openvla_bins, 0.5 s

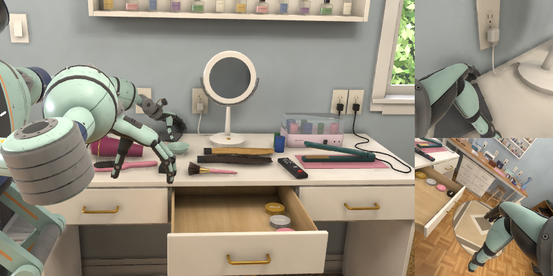R -137 76 901, -2 95 32, 100 2 0, 96, tips 15 -12 123, 21 106 124, 4 106 125, -13 107 122. L -121 -16 1830, 47 87 16, -29 33 -90, 96, tips 15 25 115, 21 -119 116, 4 -120 117, -13 -120 113. Camera 1336, 2 -95 -31

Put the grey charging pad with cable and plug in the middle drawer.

128 128 128 128 128 128 255 128 128 128 128 128 128 128 128 128 128 128 128 127 138 131 128 128 128 255 128 128 128 128 128 128 128 128 128 128 128 128
